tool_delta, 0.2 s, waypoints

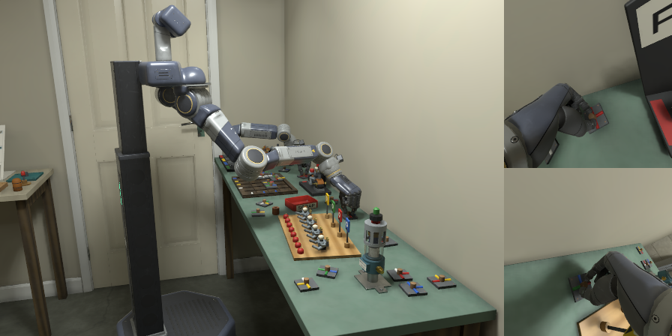R 346 540 1413, 0 100 0, 79 0 -61, 4, tips 15 32 125, 16 57 126, 6 43 74, -10 40 66, -21 39 60. L 247 539 1957, 0 100 0, -84 0 -54, 3, tips 15 -33 125, 16 -58 126, 6 -44 74, -10 -41 66, -21 -39 60. Base. Camera 566, -1 25 97, 100 2 0

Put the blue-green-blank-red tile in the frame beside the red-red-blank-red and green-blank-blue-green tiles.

R500500499500500500497t501508497i501491496m500500497r500500497l501500497 L500500499500500500497t501491497i502509496m500500497r500500497l500500497 B500500500
